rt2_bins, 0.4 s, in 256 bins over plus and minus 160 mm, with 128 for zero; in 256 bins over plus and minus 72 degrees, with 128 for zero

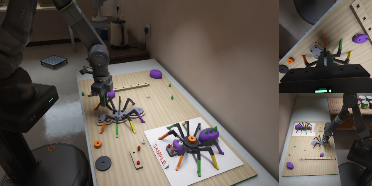R 439 67 881, 0 -1 -100, 10 100 -1, 7. Base. Camera 708 -548 1399, -14 81 -57, 98 19 2

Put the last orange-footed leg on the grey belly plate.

0 128 129 123 129 131 128 255 128 128 128
